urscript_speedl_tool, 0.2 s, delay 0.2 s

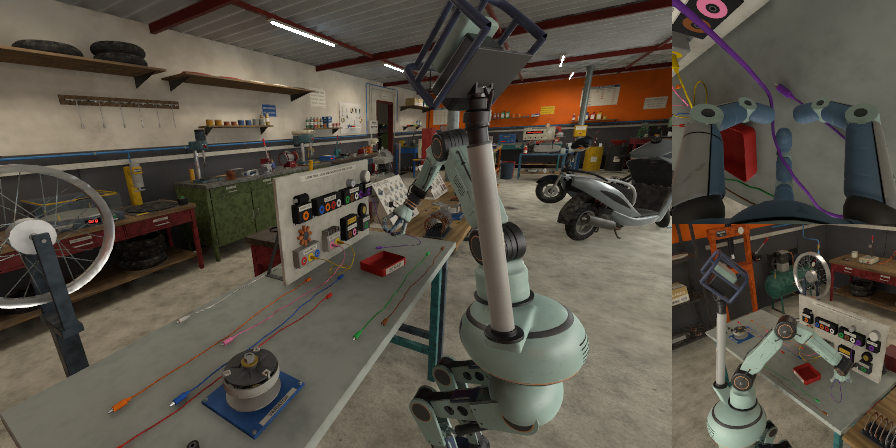R 226 459 1379, -60 79 -7, 78 61 13, 22, tips 0 -19 132, 17 9 133, -16 9 133. Base. Camera 1333, -1 28 96, 100 5 0

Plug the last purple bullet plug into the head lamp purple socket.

speedl(in_tool([0.007, 0.007, 0.023, 0.01, 0.06, 0.09]), a=5)
rq_move(215)
set_thumb([0.000, 0.000, 0.000])
set_index([0.000, 0.000, 0.000])
set_middle([0.000, 0.000, 0.000])
set_base([0.000, 0.000, 0.00])
